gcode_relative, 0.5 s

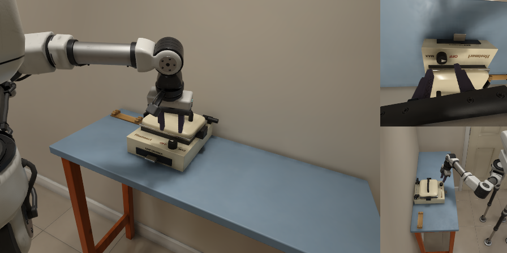R 698 -17 144, 28 8 -96, -28 96 0, 43. Base. Camera 178 -291 471, 81 34 -48, 42 -90 8

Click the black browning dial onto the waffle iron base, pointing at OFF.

G91 G1 X-42.6 Y-0.4 Z68.1 A0.0 B0.0 C0.0 S70.1
